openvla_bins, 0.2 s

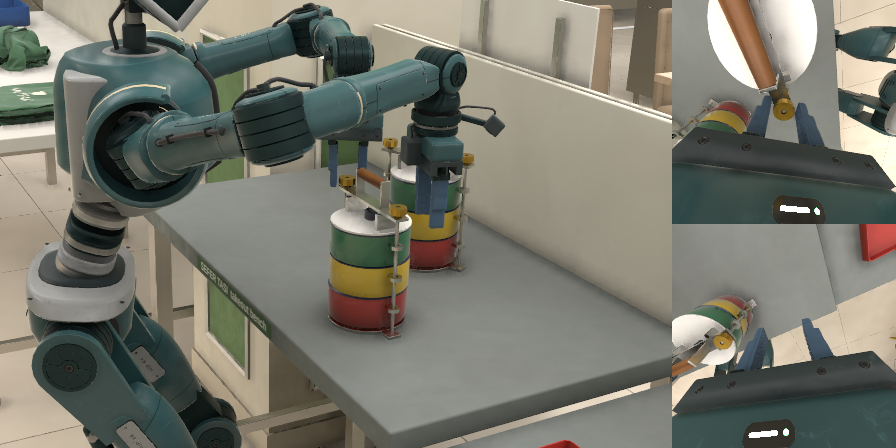R 135 -16 1505, -3 94 35, 26 34 -90, 50. L 19 -75 1739, -3 94 35, -100 -4 2, 34. Base. Camera 1584, 3 -94 -35

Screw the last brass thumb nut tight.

128 128 128 128 128 128 115 128 128 128 130 53 100 79 128 128 128
